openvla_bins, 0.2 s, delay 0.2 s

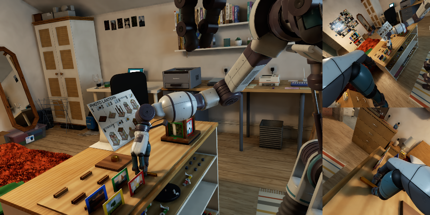R -78 276 1094, 9 96 26, -36 27 -89, 7, tips 22 43 153, 34 72 154, 9 70 154. L 94 -86 280, 8 96 25, 59 16 -79, 119, tips 22 14 152, 30 -130 154, 6 -130 154. Base. Camera 568, -8 -96 -25

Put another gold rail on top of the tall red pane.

127 116 125 128 128 128 0 128 128 128 128 128 128 128 128 128 128 128 128 128 128 128 255 128 128 128 128 128 128 128 128 128 128 128 128
